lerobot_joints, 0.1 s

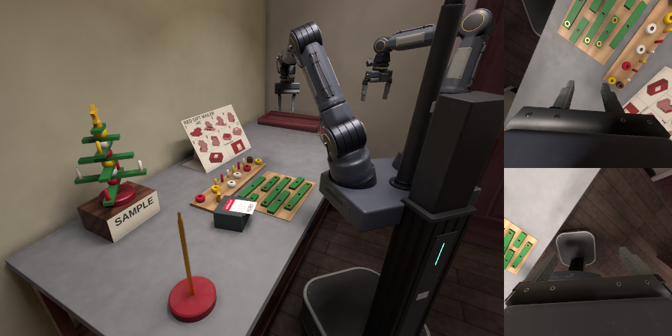R joints -10 11 9 98 -21 79 24, 407 -181 376, 0 0 -100, 0 -100 0, 110. L joints -7 30 0 78 -21 82 -4, 498 225 330, -11 3 -99, 29 96 0, 48. Torso joints 576. Base. Camera -653 720 656, 86 -24 -45, -28 -96 -1
{"right_j1.pos": -9.7, "right_j2.pos": 11.4, "right_j3.pos": 8.6, "right_j4.pos": 97.6, "right_j5.pos": -21.1, "right_j6.pos": 78.5, "right_j7.pos": 23.9, "right_grip.pos": 100, "left_j1.pos": -6.6, "left_j2.pos": 29.7, "left_j3.pos": 0.4, "left_j4.pos": 78.1, "left_j5.pos": -21.2, "left_j6.pos": 82.4, "left_j7.pos": -4.1, "left_grip.pos": 43, "t1.pos": 575.8, "forward.pos": 0.0, "left.pos": 0.0, "turn_left.pos": 0.0}

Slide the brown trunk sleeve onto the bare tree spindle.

{"right_j1.pos": -9.7, "right_j2.pos": 11.3, "right_j3.pos": 8.6, "right_j4.pos": 97.6, "right_j5.pos": -21.1, "right_j6.pos": 78.6, "right_j7.pos": 23.9, "right_grip.pos": 100, "left_j1.pos": -4.8, "left_j2.pos": 34.2, "left_j3.pos": 1.0, "left_j4.pos": 74.8, "left_j5.pos": -24.1, "left_j6.pos": 84.0, "left_j7.pos": -13.8, "left_grip.pos": 42, "t1.pos": 575.8, "forward.pos": -0.1, "left.pos": 0.2, "turn_left.pos": 0.0}
